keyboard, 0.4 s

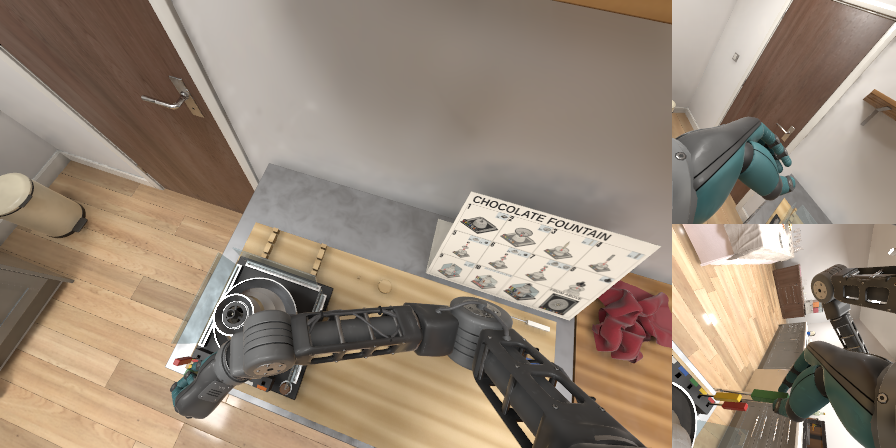R -262 584 -63, -69 69 23, -38 -7 -92, 2, tips 16 34 124, 16 57 125, 7 45 63, -10 43 56. L -490 402 -59, 77 34 53, 57 0 -82, 14, tips 15 -32 124, 21 -61 125, 4 -61 125, -13 -61 122. Base. Head 0 68. Camera 869, 0 93 37, 100 0 0

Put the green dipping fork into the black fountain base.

R> a11 f56 s7 q2 j1 x2 thumb 0 -2 1 index 0 2 0
